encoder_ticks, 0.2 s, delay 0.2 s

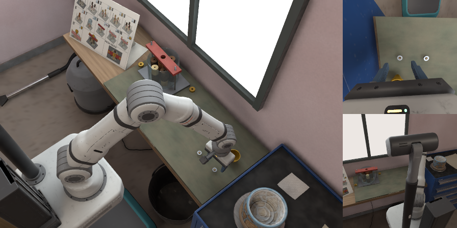R joints 32 36 106 0 38 -34, 504 -273 91, -1 0 -100, -4 100 0, 62. Torso joints 529. Base. Camera 8 -555 1285, 36 41 -84, 75 -66 0
2408,2453,3256,2047,2486,1665,62,529,0,0,2048

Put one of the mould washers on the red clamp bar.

2407,2472,3256,2045,2467,1672,39,529,0,0,2048
